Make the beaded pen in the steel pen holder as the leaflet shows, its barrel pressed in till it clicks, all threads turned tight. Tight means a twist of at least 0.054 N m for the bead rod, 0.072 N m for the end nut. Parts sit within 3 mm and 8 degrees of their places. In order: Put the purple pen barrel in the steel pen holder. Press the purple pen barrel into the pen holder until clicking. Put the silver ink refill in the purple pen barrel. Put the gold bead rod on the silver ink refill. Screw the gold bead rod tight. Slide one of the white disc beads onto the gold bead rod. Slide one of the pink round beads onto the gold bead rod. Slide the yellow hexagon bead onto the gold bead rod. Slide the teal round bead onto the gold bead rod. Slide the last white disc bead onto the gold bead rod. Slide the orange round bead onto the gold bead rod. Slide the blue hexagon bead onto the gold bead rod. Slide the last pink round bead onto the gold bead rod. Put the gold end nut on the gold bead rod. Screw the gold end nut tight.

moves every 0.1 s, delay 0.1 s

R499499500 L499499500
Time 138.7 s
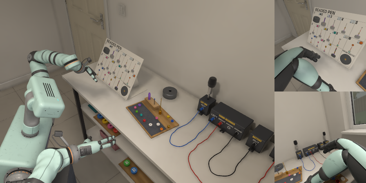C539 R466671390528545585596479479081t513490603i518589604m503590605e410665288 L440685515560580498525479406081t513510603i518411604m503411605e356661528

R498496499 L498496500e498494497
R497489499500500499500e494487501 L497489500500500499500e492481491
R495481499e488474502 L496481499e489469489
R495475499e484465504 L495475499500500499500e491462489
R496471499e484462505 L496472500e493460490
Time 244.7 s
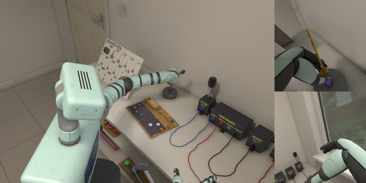C539 R538638330545544578589479460081t513490603i518589604m503590605e448613252 L556721551538588528559500419010t511474604i521451606m505450605e483683495

L499498500500499500500t504480493i497510496m500508496
Lt504483495i498508497m500507497
L498498500500507500500t504482494
L497499502500528500500t504479492i498510496m499508496
L497499503500546500500t504477491i498511495m500509496
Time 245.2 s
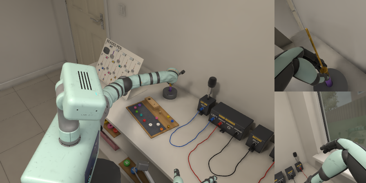C539 R539638330545544578589479460081t513490603i518589604m503590605e448613252 L556721551542588520544500410011t512474605i520451606m505451605e477681498

L497499503499553500500t504476490i498512495m500509496
L498499503500549500500
L499498502501530499500m499510495
Lt502477491
hold
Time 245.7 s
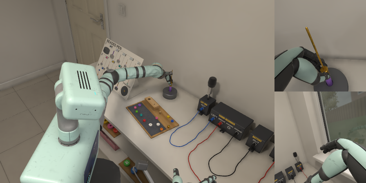C539 R538638330545544578589479460081t513490603i518589604m503590605e448613252 L556722552545589490480500402010t514473605i521451605m505450605e464676502

hold
Lt500483494i497509497m500507497
Lt500495499i499503499m500502499
Lt500501500i500499500m500499500
Lt500501500m500498500
Lt500501499i500498499m500497500
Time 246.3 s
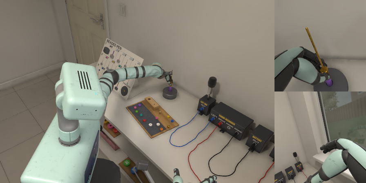C539 R538638330545544578589479460081t513490603i518589604m503590605e448613252 L556722552546588490480500402014t514475605i521449606m505449605e464676502

Lt500502500i500498500m500497500
Lt500503500i500497500
hold
L499497499500498500500t499501500i500498500m500499500
L499497498500487500500t499500500i499499500
L499498497500474500500t499499500i499499500m501499501
L499498497500460500500
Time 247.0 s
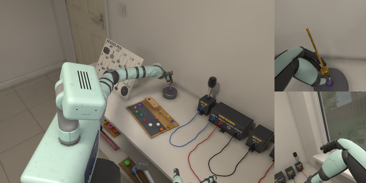C539 R538638330545544578589479460081t513490603i518589604m503590605e448613252 L556722551546589496493499400020t513478605i521445605m505446605e466676501

L500498496500453500500
L501497496501458500500
L501497496501470500500t500495500i500504500m500504500
L499497498501484500500t500494500i500506500m500506500
L498498499t500496500i500506500m500506500
